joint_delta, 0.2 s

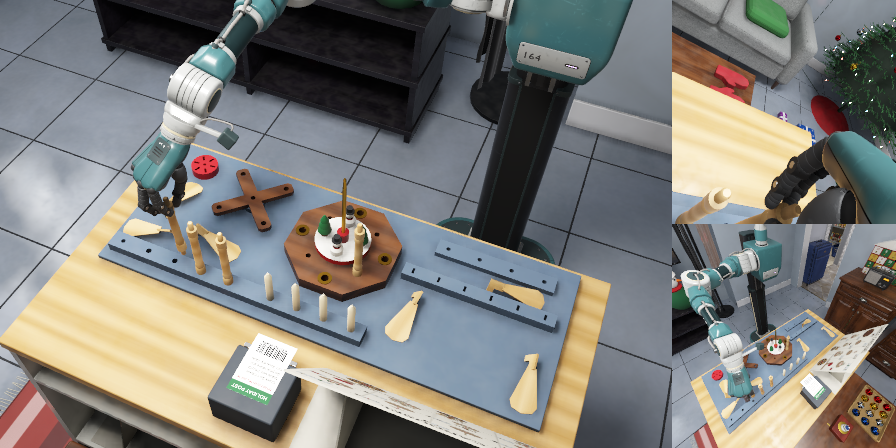R joints 107 63 -121 63 88 -45 24, 648 -527 992, -1 -2 -100, 94 -35 0, 9, tips 15 33 124, 24 53 124, 6 60 125, -10 40 60, -20 40 54. Torso joints 700. Base. Camera 1282 65 1948, -58 -25 -78, -40 92 1

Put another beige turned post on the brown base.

R569560483652400446615491t500513496i498496499m500491496r500500498l500500499 B500500500
